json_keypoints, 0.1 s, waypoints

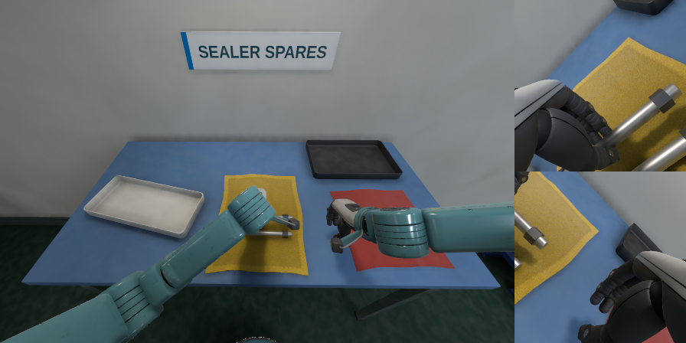R 409 -205 865, 0 0 -100, 100 2 0, 27, tips 15 26 124, 21 68 125, 4 68 125. L 459 -3 845, 0 0 -100, -100 -1 0, 10, tips 15 -34 124, 21 -58 126, 4 -60 125. Base. Head 0 46. Camera 155 0 1347, 70 0 -72, 0 -100 0
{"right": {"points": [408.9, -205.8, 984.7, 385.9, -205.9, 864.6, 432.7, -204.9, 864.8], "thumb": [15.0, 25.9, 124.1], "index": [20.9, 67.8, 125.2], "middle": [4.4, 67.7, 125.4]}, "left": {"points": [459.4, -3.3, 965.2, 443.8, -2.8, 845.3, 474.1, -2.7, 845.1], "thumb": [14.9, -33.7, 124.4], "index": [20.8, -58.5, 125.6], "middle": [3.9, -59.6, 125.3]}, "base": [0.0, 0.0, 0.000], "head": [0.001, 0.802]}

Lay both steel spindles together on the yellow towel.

{"right": {"points": [408.6, -204.5, 984.7, 385.5, -204.7, 864.6, 432.5, -203.8, 864.8], "thumb": [15.0, 25.3, 124.5], "index": [20.8, 68.6, 125.3], "middle": [4.4, 68.3, 125.7]}, "left": {"points": [459.2, -4.9, 946.2, 449.0, -4.9, 826.2, 469.0, -4.8, 826.2], "thumb": [16.3, -51.8, 118.4], "index": [20.3, -46.6, 121.0], "middle": [4.2, -54.1, 123.1]}, "base": [-0.8, -0.2, 0.000], "head": [0.017, 0.806]}
